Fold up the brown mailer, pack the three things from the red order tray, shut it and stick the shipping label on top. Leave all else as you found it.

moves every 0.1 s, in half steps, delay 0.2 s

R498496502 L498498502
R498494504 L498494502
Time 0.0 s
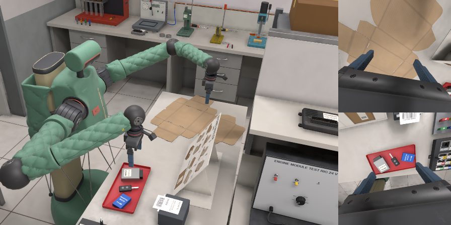C533 R470739523500600500480500402110e359724480 L566749674500600500480500402110e512713787

R498488504e508484500 L498488504e506496490
R498480502e506474500 L498480504e506488492
R498470502e506466500 L498472504e506478490
R498464504e508460500 L498466502e506472490
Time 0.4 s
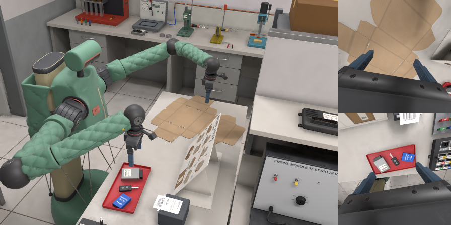C533 R470738524500600500480500402110e359724480 L566747674500600500480500402110e512712787

R498456504e508452502 L498458502e506464488
R498448502e508446502 L498450502e504460488
R498446502e508446502 L498446504e504460488
R498448502e510446502 L498448502e506462488
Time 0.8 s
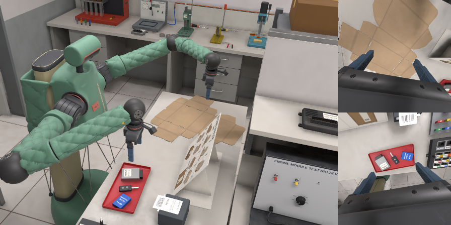C533 R470730524500600500480500402110e359716480 L566740674500600500480500402110e512705787

R498454504e508448500 L498454502e506462488
R498456504e508450500 L500458502e506462490
R498452502e508448500 L500454504e506460490
R498450502e508446500 L498452504e506460490
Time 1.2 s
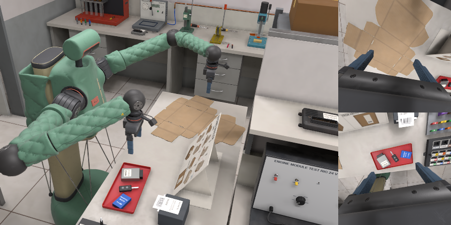C533 R470720524500600500480500402110e359707480 L566730674500600500480500402110e511696786

R498450504e508444502 L498450502e506458490
R498452504e508446502 L498452502e506460488
R498454502e508448502 L498456502e506462488
R498458502e508452500 L498458504e506464490
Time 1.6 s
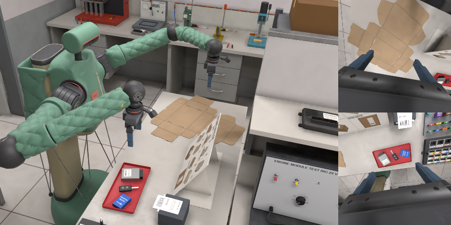C533 R470710524500600500480500402110e359697480 L566720674500600500480500402110e511686786

R498456504e508450500 L498456504e506462490
R498450504e508444502 L498450504e506458488
R498454504e508448502 L498456502e506462488
R498456502e508450500 L498456502e506464488
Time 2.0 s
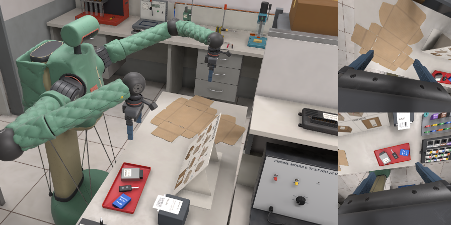C533 R470701524500600500480500402110e359688480 L566711674500600500480500402110e511677787

R498454502e508448500 L498456502e506462488
R498452502e508446500 L498452504e506460488
R498454504e508448500 L498454504e506462488
R498454504e508448500 L498454504e506462488
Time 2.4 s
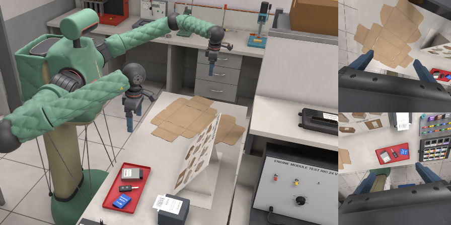C533 R470692523500600500480500402110e359679480 L566702674500600500480500402110e511668786

R498452504e508446502 L498456502e506460488
R498454504e508448502 L498456502e506462488
R498458504e508452500 L498460504e506466488
R498458502e508450500 L498458504e506466488
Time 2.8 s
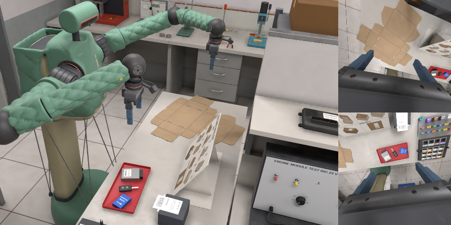C533 R470682523500600500480500402110e359670480 L566693674500600500480500402110e511658787

R498456502e508450500 L498456504e506464488
R498454504e508448500 L498454502e506462488
R496454504e508446500 L498454502e506462488
R496456504e508448500 L496458502e506462488
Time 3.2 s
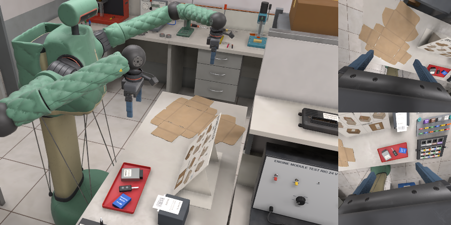C533 R470674523500600500480500402110e359661480 L566684674500600500480500402110e511650787

R498462504e508452500 L496464504e506466488
R498472504e508460500 L498472504e508474488
R498480504e508470500 L500480504e508484486
R498490504
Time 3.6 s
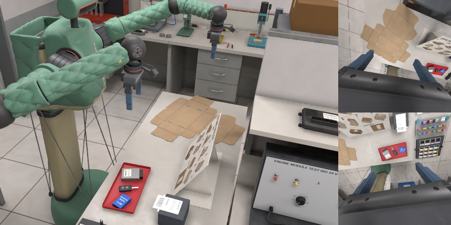C533 R470666523500600500480500402110e358653480 L566676674500600500480500402110e511641787

hold
hold
hold
hold
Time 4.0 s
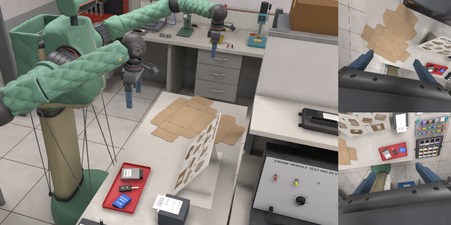C533 R470665523500600500480500402110e358650480 L566675674500600500480500402110e511639787

B499501499
B497507497
L496496504 B494515492
B491524487
B487533483
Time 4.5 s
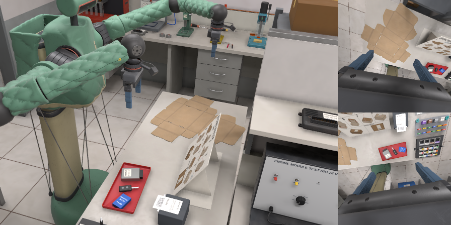C533 R469665524500600500479500402110e357650481 L566675674500600501480500402110e511639788

B484541479
B481549475
B479554472
B478558469
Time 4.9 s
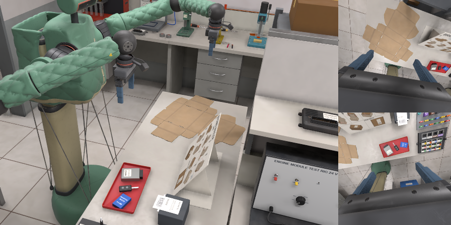C533 R459665533500600500475500403110e346650496 L563675678500600500475500403110e514639796

B477563467
B476565466
B475567465
B475566466
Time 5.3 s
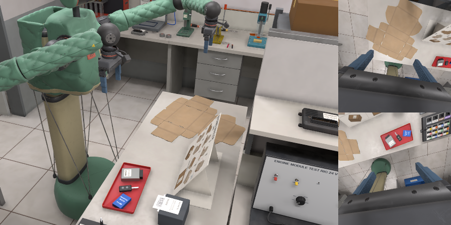C533 R442665552500600500466500406110e326650524 L559674687500600500466500406110e521639807

B476564467
B477561468
B479555471
B480551474
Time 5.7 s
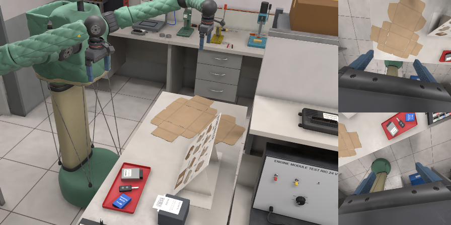C533 R425665574500600500457500410110e307650559 L555675697500600500457500410110e529639819

B483544477
R498496502 B486536481
B490527486
B493518491
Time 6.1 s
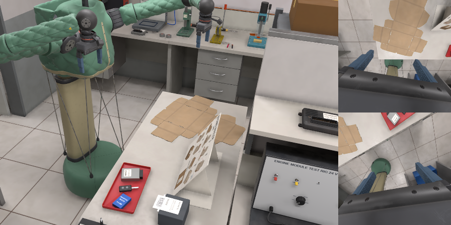C533 R414665592500600500450500414110e294651586 L553675704500600500450500414110e537639828

B496509495
hold
hold
hold
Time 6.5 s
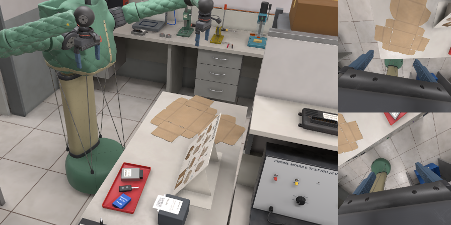C533 R410664600499600500447500415110e290650598 L553675708500600500447500415110e540639832

hold
hold
hold
hold
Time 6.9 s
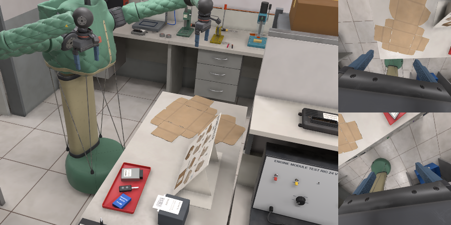C533 R409665599500600500447500415110e290651598 L552675706500600501447501415110e540639832

hold
hold
hold
R523526525500500500494 L493536528500500500491
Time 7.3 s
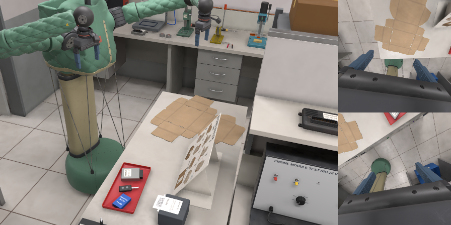C533 R410664600500600500447500415110e290650598 L552675708500600500447500415110e540639832

R549554546500500500488 L488576552500500500482
R562568556 L492598564e508552548
R564566556498500500494 L492596562498500500487e504546546
R560570552e556450490 L488594560e500544546
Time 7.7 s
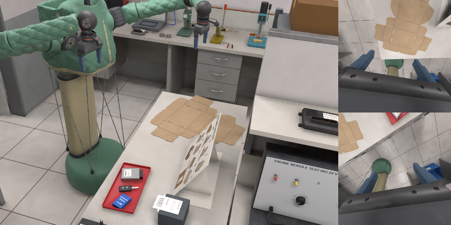C533 R414671603500600500447500415098e293648597 L550683712500600501447501415096e541643838

R556570548500500498494e562454490 L484592558500500500491
R555566546e570452490 L484590556
R558570550502500498494e582452489 L484594556500500500491
R560566550e588454489 L486592556
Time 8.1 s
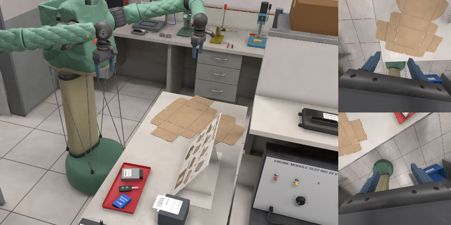C533 R428686615499600499447499415086e302639595 L549703724500600500447500415074e540652850

R560566552500500500494e594456489 L488592560500500502491
R560568554e602462489 L488594562
R558568552500500498494e604472491 L488592560500500500491
R558568550e608476494 L486592558
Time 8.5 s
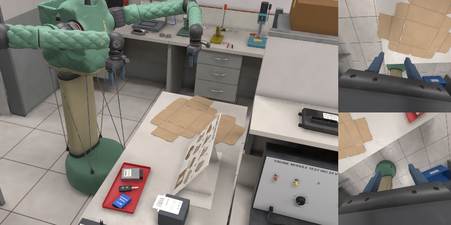C533 R440701625499600500447500415074e319630594 L545724735500600500447500415056e539661862

R556568548500500498494e614482496 L484592556500500500491
R556566548e618486500 L486592548
R558568548500500498494e622492502 L491598540500500500492
R558566548e620500504 L495600524
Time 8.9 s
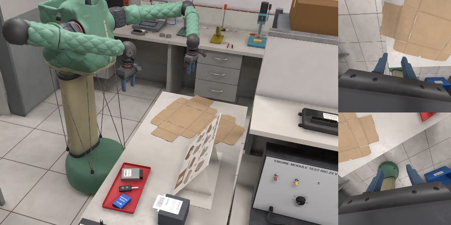C533 R453717636499600500447500415062e339625593 L543744747500600500447500415038e536670872

R558568548500502500494e622508506 L496596510
R558570548e622514508 L496562502
R557568546500500498494e616526510
R556568548e606558500 L496496502
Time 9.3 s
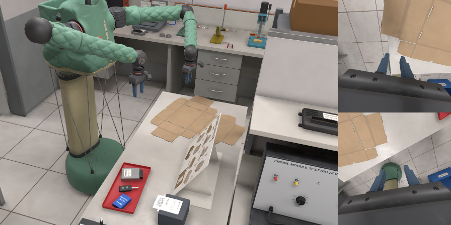C533 R466732646499600500447499415050e363623595 L541766753500600500447500415030e535678875

R552568548500500498493e598574497 L496494502
R545574541e584592493
R537578529500500498493e572586496
R520590515e562574502
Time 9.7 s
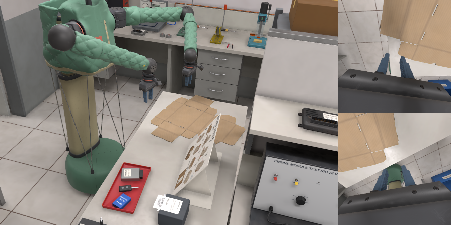C533 R478748657499600500447499415037e385632596 L541769753500600500447500415030e535679875

R508590506e550558504
R498556502
R496520500
hold
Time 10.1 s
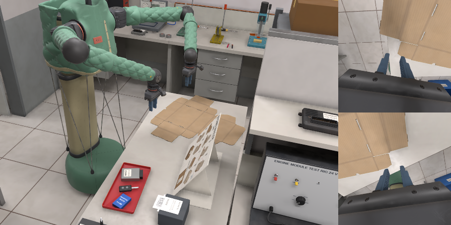C533 R484766661500600500447499415030e396646596 L542769753500600500447500415030e535679875

hold
hold
hold
R498496498 L496496498
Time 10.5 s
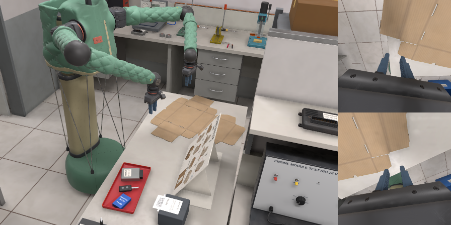C533 R484769662500600500447500415030e397648596 L541769753500600500447500415030e535679875

R496494498
hold
hold
hold
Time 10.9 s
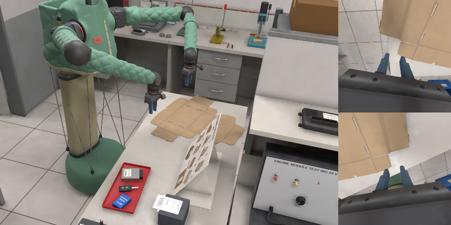C533 R484769661500600500447500415030e397648596 L541769753500600500447500415030e535679875

hold
R498520500502500500492e510540496 L498520498500502500492
R498542500502500500484e508570490 L498542498500502500484
R496556500e514568494 L498552498
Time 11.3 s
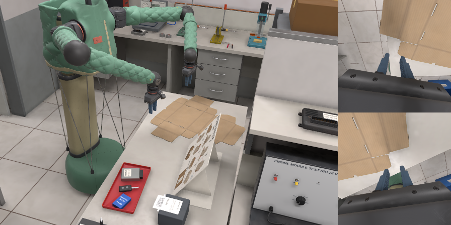C533 R484769661500600500447500415030e397648596 L541769753500600500447500415030e535679875

R498554502500500500490e518554499 L498550498500500498493
R498552502e516560499 L498550498
R498548502500502498494e504570494 L498548500500500500495
R496550502e508564498 L496548498
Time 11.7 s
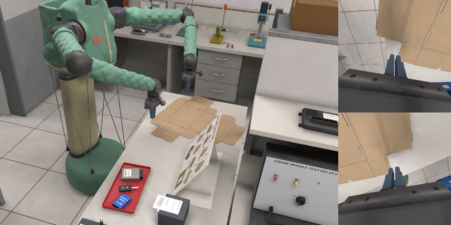C533 R484781661499600500447500415006e398659594 L541781753500600500446500416005e535683873

R496548502 L496546498
R500544504 L496544496
R502538506 L494536496
R506522510 L490520490
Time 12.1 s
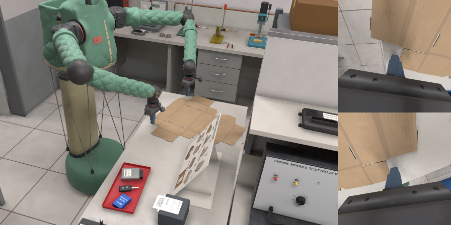C533 R484791662500600501446500416000e398670593 L541791752500600500446500416000e536688870

R508506514 L489506484
R504500512 L488500488
L492500494
hold
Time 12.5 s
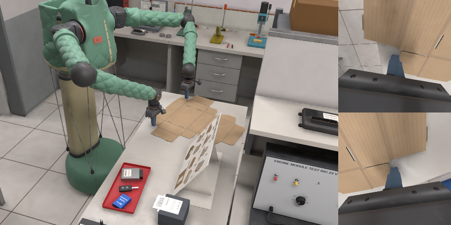C533 R485795664500600500446500416000e402674595 L540795750500600500447500415000e537691867

hold
R502474506e512490506 L492476492498502500500
R506450510e508476504 L490452488
R511438520e512476506 L487438480
R513440528e518476509 L479440473
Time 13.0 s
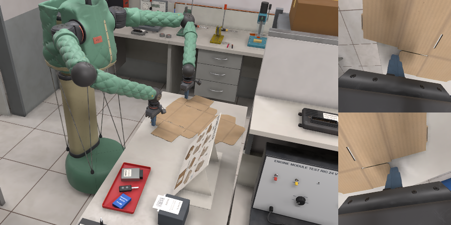C533 R485794664500600500446500416000e402673595 L540794750500600501446501416000e537690867

R519450537 L473448465
R525458541 L469458459
R529470545502500500500 L465470455
R530480547 L464480451e516498446
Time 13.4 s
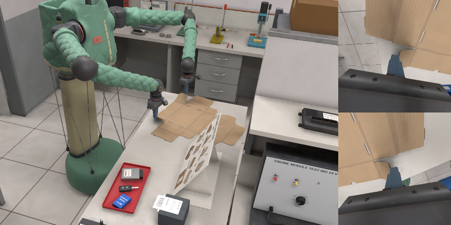C533 R488782669500600500446500416000e404666596 L537782746501600501446501416000e538686865

R532486549506500496500e545508524 L464486449496500504500e514504448
R530492551510500492500 L462492447490500508500e509514458
R530504553518500487500 L460506449482500511500e505524476
R528518551525500483500 L462518451475500515500
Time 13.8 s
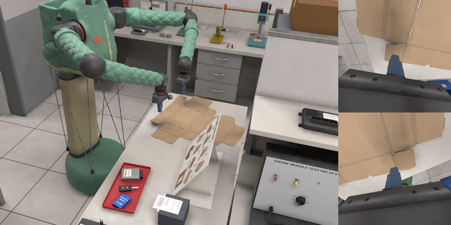C533 R495778679500600502446501416000e412665601 L531778735499600499446499416000e541685856

R527530543525500483500 L467530457475500517500
R525540539527500481500 L471538459473500517500
R519546531525500483500e490568496 L477546467475500515500
R513548524523500485500e490564498 L481546475477500515500
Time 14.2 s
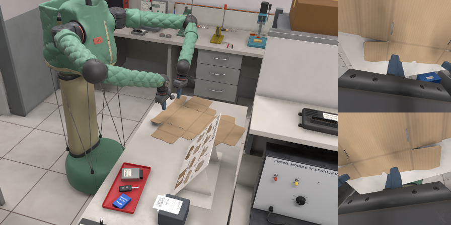C533 R502782690510598517447520418000e413674601 L524782725489598484447481418000e541691854

R507534516514500488500 L488534486486500510500
R502520508 L492522494
R500504502
hold
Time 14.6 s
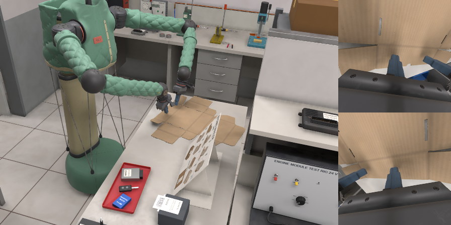C533 R505791695519593532450537422000e411686600 L520792719480593470450464422000e539700856

hold
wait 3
R496496502 L498498502
hold
hold
